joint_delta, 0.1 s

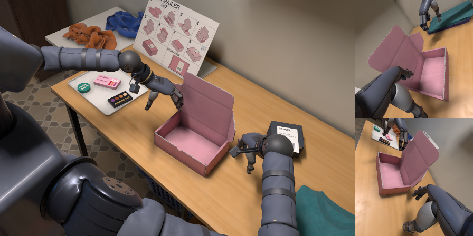R joints 39 61 -42 95 81 -56 -22, 553 -316 944, 3 1 -100, 75 66 3, 71, tips 15 4 125, 23 91 126, 6 88 126, -10 38 76, -21 37 64. L joints 67 30 -77 89 67 -52 5, 583 27 943, 2 -2 -100, -60 80 -3, 96, tips 15 12 123, 21 -106 124, 4 -106 126, -12 -107 122, -28 -104 102. Torso joints 752. Base. Camera -72 -449 1752, 58 37 -73, 57 -82 4

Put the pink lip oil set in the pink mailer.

R500500500500500500500525t500484498i498512499m498518500r496558547l493549545 Lt500499500i500500500m500500500r500500500l500501501 B500500500
